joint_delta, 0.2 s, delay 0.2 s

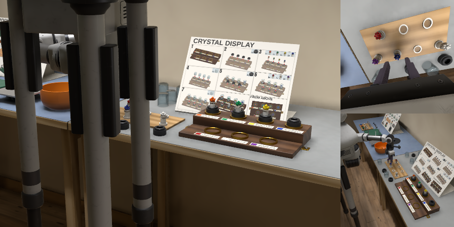R joints -71 88 86 125 90 94 142, 632 64 892, 0 0 -100, -27 -96 0, 42. Torso joints 617. Base. Camera -992 -513 1355, 93 24 -29, 25 -97 0

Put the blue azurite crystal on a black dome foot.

R500497508501508496499500 B500500500
